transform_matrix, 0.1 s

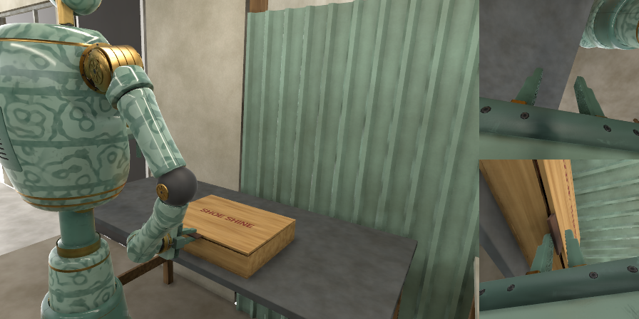R 277 -222 95, 97 8 -22, 21 3 98, 20. L 305 176 296, 0 0 -100, -100 -10 0, 50. Base. Camera -371 -969 599, 74 63 -23, 65 -76 4
right matrix: -0.088 0.213 0.973 0.277 0.996 0.034 0.083 -0.222 -0.016 0.976 -0.216 0.095; gripper: 0.020
left matrix: 0.096 -0.995 0.003 0.305 -0.995 -0.096 -0.002 0.176 0.002 -0.003 -1.000 0.296; gripper: 0.050
base: 0.000 0.000 0.000

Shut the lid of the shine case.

right matrix: -0.088 0.212 0.973 0.277 0.996 0.036 0.083 -0.222 -0.017 0.977 -0.214 0.092; gripper: 0.019
